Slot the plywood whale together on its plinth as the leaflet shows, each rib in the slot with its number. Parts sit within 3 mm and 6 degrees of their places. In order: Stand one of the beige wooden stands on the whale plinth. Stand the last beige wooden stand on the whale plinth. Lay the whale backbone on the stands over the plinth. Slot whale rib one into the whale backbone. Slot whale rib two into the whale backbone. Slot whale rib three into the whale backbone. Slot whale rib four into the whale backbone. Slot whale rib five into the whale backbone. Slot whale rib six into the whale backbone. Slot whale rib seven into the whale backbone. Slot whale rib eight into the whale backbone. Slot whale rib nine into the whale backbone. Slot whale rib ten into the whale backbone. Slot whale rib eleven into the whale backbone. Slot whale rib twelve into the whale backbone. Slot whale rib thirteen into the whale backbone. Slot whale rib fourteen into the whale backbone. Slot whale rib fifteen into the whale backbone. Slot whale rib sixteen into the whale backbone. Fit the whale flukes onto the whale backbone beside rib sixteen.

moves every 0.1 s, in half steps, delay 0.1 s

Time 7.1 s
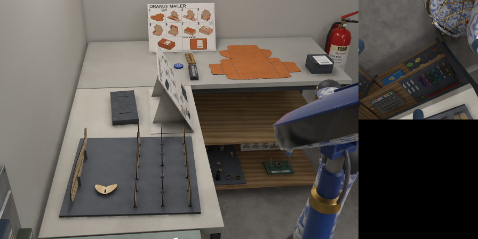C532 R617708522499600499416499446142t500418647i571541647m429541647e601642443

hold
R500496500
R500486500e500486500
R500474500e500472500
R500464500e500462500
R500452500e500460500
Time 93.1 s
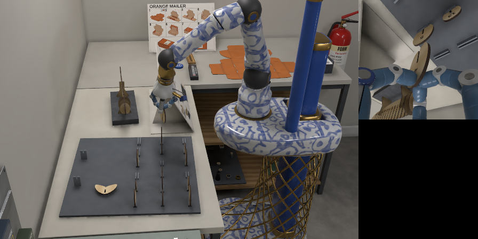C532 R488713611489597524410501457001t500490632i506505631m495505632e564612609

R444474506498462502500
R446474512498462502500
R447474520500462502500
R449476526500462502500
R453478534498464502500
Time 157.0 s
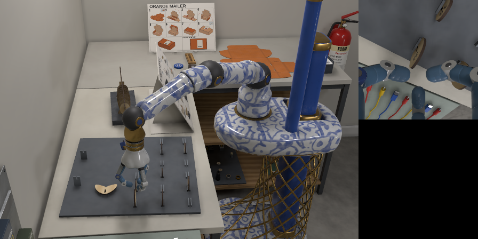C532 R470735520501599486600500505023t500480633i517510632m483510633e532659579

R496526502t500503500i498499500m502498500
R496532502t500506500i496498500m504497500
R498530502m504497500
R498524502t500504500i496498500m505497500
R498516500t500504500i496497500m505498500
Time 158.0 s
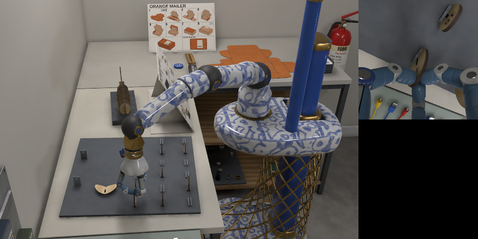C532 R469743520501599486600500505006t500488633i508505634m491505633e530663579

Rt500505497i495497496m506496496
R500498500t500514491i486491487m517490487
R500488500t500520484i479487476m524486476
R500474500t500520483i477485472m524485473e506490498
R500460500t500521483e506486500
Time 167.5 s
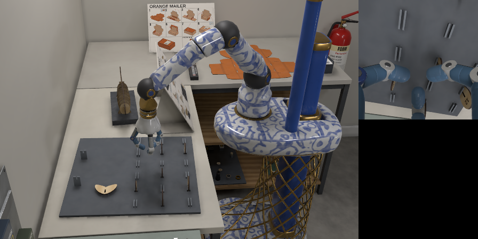C532 R479730561499600497597501477024t500480632i517510633m483510633e545629594

R538506401502472498500
R540508401502472498500
R540508401502474500500e512538454
R535510409500482500500e512540456
R531512421500490500500
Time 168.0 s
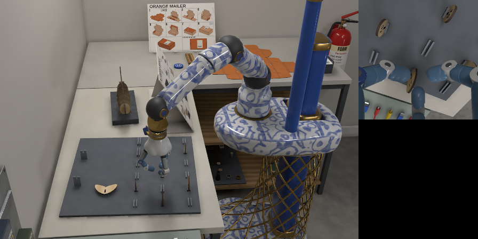C532 R489732534500600500600500502024t500480632i517510633m483510633e548637582

R524518439
R520520457498498500500
R509514476
hold
hold
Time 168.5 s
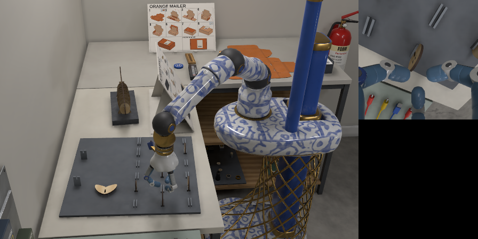C532 R494736521500600500600500506024t500480632i517510633m483510633e549646575

R500498502
R500500502
R500512500
R500526500500500498500t500503500i497498500m503499500
R498532500t500505500i495497500m504498500
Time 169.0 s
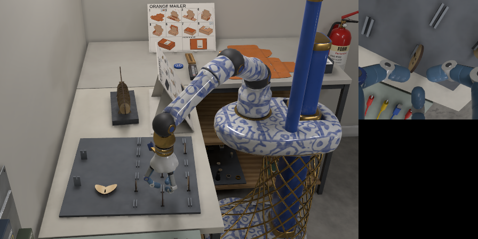C532 R494737521500600500600500506024t500480632i517510633m483510633e548646575

R498530502t500505500m504497500
R498524500t500504500i495497500m504497500
R498518500t500504500i495497500m504497500
Rt500504500i495497500m505498500
Rt500504500i495497499m505498500
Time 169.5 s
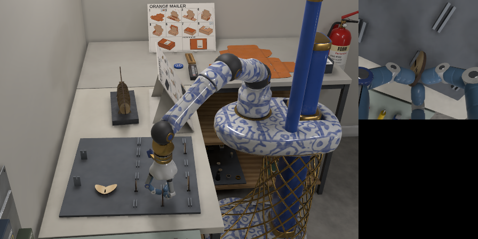C532 R493744521501600500600499505009t500487632i510506633m489506633e546650574

Rt500499500i500500499m505497500
R500500500m505497499
Rt500501499i499498499m501499499
Rt500511494i488493491m509494491
R500498500t500518487i479488481m517489481
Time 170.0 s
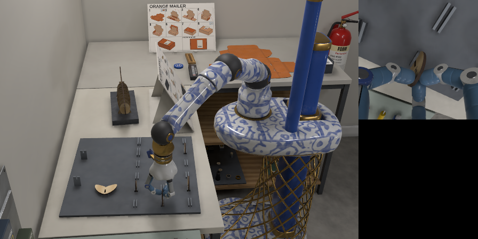C532 R493744521501600500600499506004t500487633i508505632m494505633e546650574

R500488500t500521483i475485473m523485472
R500474500m523485473
R500460500
R500450500
R500446500
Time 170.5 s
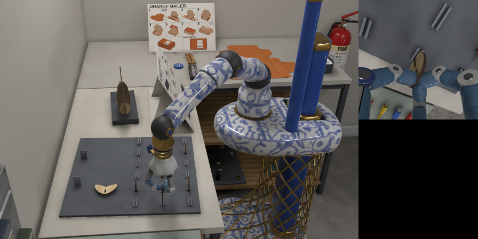C532 R493738521501600500600499506001t500490632i505505632m494505632e547648575

R500448500e512484504
R500468502
hold
hold
hold
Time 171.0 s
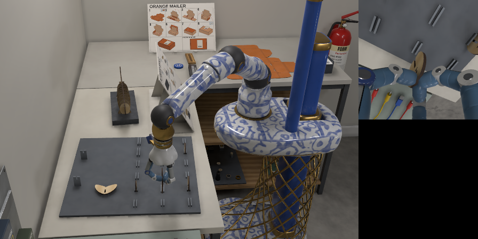C532 R493729521501600500600499506001t500490632i505505632m494505632e549644576

R493480520
R487462542500502500500
R478460565500508500500
R471468581500512500500
R469472593500518500500
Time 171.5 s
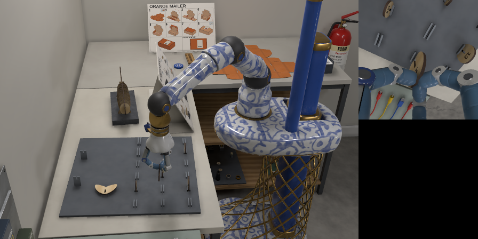C532 R490723530500600499600500503001t500490632i505505632m494505632e549638581

R469474597502524498500
R466478599502528498500e499470538
R466480599502528498500e499472536
R468482599500528498500e497476536
R466482601500528498500
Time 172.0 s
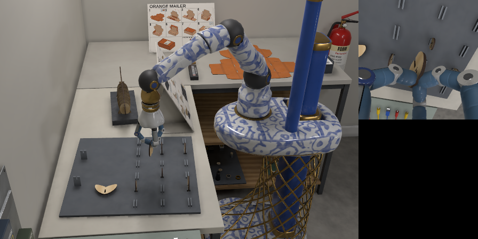C532 R482717556501600499598499481001t500490632i505505632m494505632e549627593

R464484601502528498500
R464484601502528500500
R466484601500528500500
R468486601500528498500
R466486599502528498500e483498523
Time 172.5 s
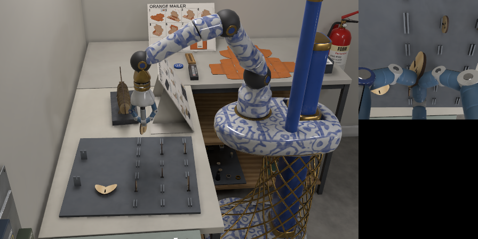C532 R472712586502600498588498453001t500490632i505505632m494505632e546622604

R466486599502528500500e483500521
R466488599500528500500e479502525
R466488603500528498500e473504527
R466488601502528498500e471508527
R466488599502528500500e469512529
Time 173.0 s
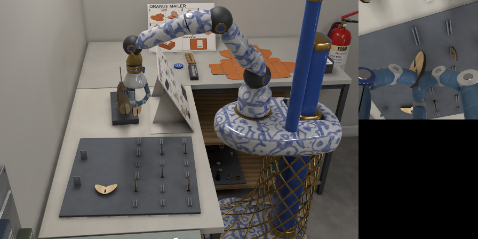C532 R463709614503600498573496431001t500490632i505505632m494505632e540622611

R466488601500528500500e467514531
R466490601500528500500e463516533
R466492599500528500500e461522535
R466490601500528500500e459526539
R466490601502528500500
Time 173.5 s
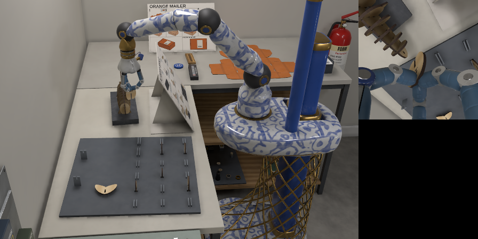C532 R454706641503600497552496414001t500490632i505505632m494505632e531626620

R466492599502528500500
R466494599500528500500
R466496601500526500500
R466498603500524500500
R466502599500522502500
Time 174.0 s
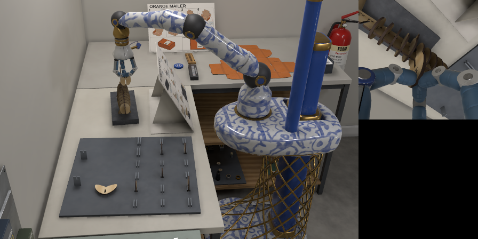C532 R445704669503600497528496404001t500490632i505505632m494505632e519636635

R467506593500514502500
R471510581500508502500
R480520561
R487524542
R491516520
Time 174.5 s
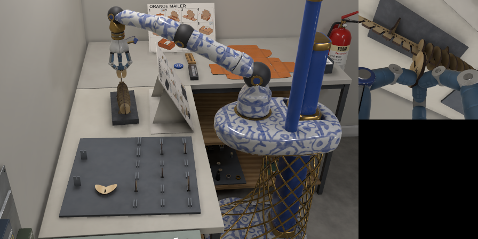C532 R438707690503600496519496402001t500490632i505505632m494505632e510654656

hold
R500500500
hold
hold
R500510498
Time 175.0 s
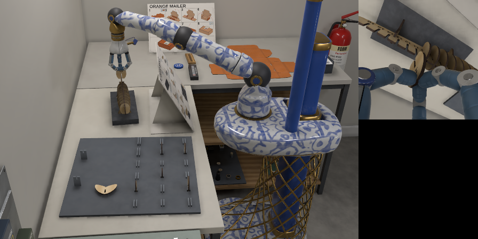C532 R438709692502600496519496402001t500490632i505505632m494505632e509657659

R500518498
R500520498500500498500
R500522500
R500530500
R502538500t500516488i482488481m519488481e495502482
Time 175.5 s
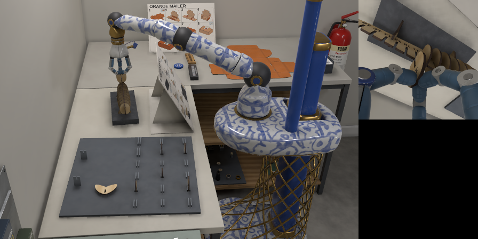C532 R438714691503600496519496402001t500490632i505505632m494505632e509658658

R500542500t500506496i493495494m507495494
R500540500t500499500i500500501m500500501
R502526500t500498500i501501500m499501500
R502512498t500498500i502501500m499501500
R500504498t500498500i502501499m498501499
